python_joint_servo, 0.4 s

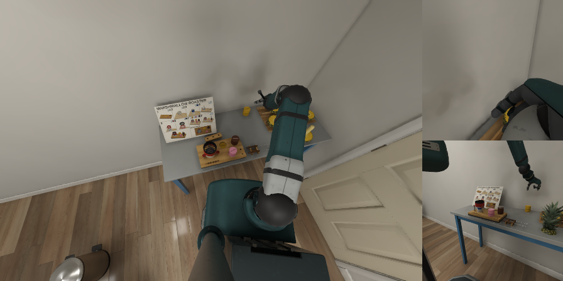R joints 11 66 77 -15 54, 802 -106 1109, 50 40 -77, 63 -78 0, 48, tips 15 4 124, 15 89 126, 6 44 74. Torso joints 934. Base. Camera 5 179 1868, 48 5 -87, 10 -100 0
arm.servo_j([0.190, 1.155, 1.343, -0.269, 0.944])
arm.gripper.move(0.048)
arm.move_thumb(0.015, 0.004, 0.124)
arm.move_index(0.015, 0.089, 0.126)
arm.move_middle(0.006, 0.044, 0.074)
torso.move(0.934)
base.move(0.000, 0.000, 0.000)

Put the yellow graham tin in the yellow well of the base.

arm.servo_j([0.190, 1.160, 1.340, -0.273, 0.944])
arm.move_index(0.015, 0.090, 0.126)
arm.move_middle(0.006, 0.044, 0.073)
torso.move(0.895)
